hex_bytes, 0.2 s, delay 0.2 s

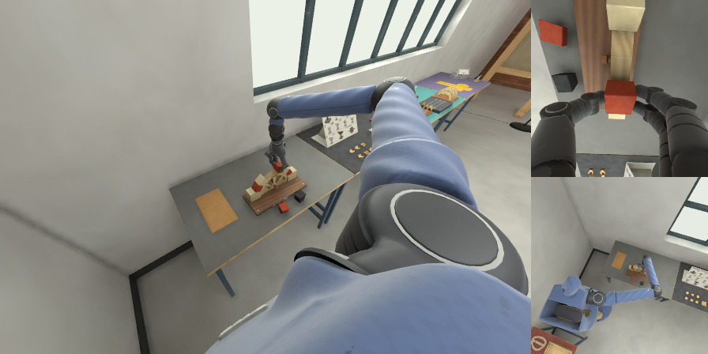R 77 713 790, 10 99 8, -58 -1 81, 41, tips 0 -32 176, 15 32 178, -15 32 178. Base. Head -40 45. Camera 875, 0 72 70, 100 0 0

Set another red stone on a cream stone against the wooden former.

7F97FB82B800800800D44800800800800800800800800800800800800800800
